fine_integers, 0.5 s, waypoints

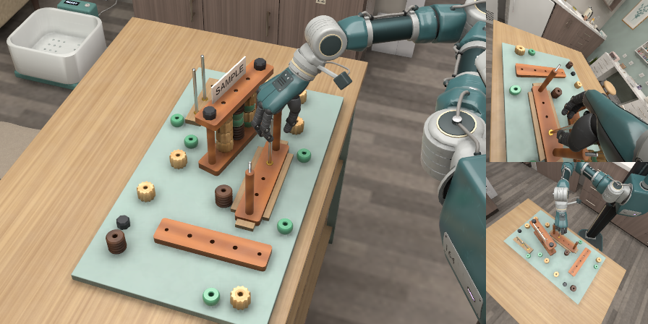R 289 -440 153, 0 -1 -100, 97 24 0, 29, tips 15 25 124, 23 69 125, 6 69 126, -10 40 66, -22 39 59. Base. Camera 553 494 1064, -14 -68 -72, -98 20 0
28917,-43958,15293,19283,24729,-130,2946,1489,2457,12425,2336,6878,12529,614,6929,12580,-1023,3968,6594,-2160,3907,5944,0,0,0

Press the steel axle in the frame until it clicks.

27240,-43707,14631,19208,24829,-2,2937,1490,2538,12438,2333,6885,12527,611,6936,12577,-1046,3990,6601,-2140,3894,5937,-9,-16,1
